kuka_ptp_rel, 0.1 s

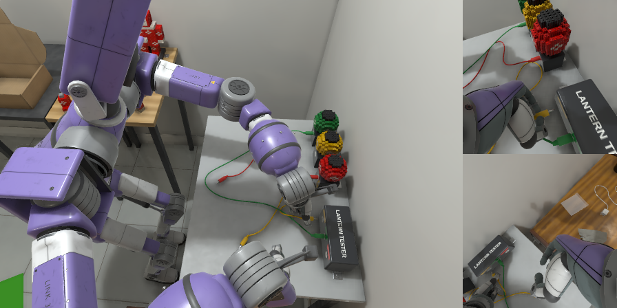R joints 123 71 -77 109 -86 85 -61, 508 -252 201, 9 73 -68, 30 -67 -68, 9, tips 18 29 106, 18 64 107, 7 43 74, -10 40 66. L joints 111 -2 -89 62 -114 89 -12, 602 -86 31, 30 -46 -84, 8 -86 50, 1, tips 18 -35 106, 19 -57 108, 7 -45 63, -10 -43 55. Torso joints 344. Base. Camera 430 -422 823, -6 58 -81, 100 8 -2

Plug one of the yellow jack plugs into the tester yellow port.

R: GRIP(9.7)
L: PTP_REL {A1 0.07, A2 0.27, A3 -0.40, A4 0.63, A5 -0.79, A6 -0.62, A7 0.00}
L: GRIP(0.0)
